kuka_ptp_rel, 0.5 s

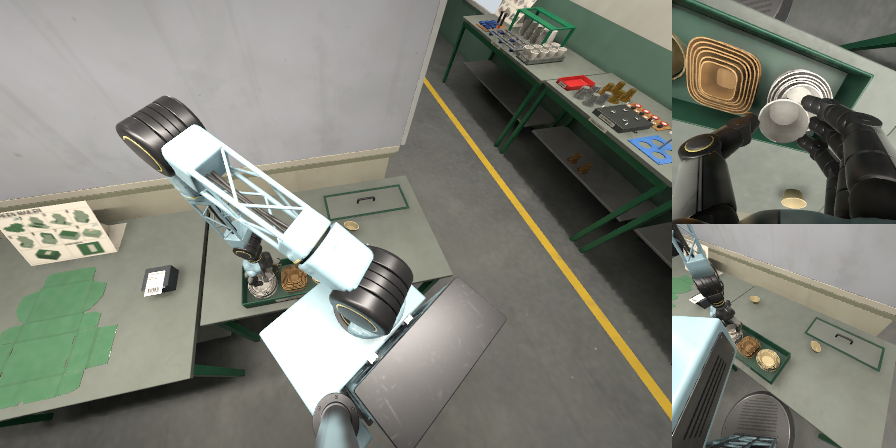R joints -18 63 -2 123 -22 -8 -37, 503 134 135, 1 2 -100, 24 97 2, 65, tips 0 -45 176, 30 30 178, 0 43 178, -30 31 178. Torso joints 868. Base. Camera -8 158 1185, 40 -35 -85, -66 -75 0

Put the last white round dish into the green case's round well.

PTP_REL {A1 -2.32, A2 2.53, A3 0.37, A4 -3.56, A5 -0.22, A6 1.00, A7 -0.30}
GRIP(50.3)
